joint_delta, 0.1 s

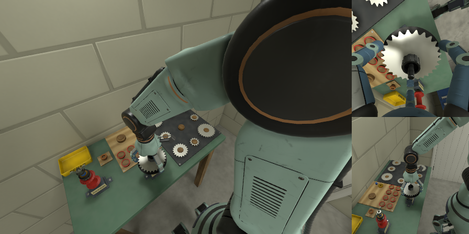R joints -16 1 128 -5 43 -104, 322 87 122, 0 -2 -100, -55 84 -1, 114, tips 0 -63 146, 57 33 146, -57 33 146. Torso joints 262. Base. Camera 40 163 645, 57 -40 -71, -58 -82 0

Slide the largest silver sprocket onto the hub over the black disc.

R500504503499492501485t500503500i497498500m502499500
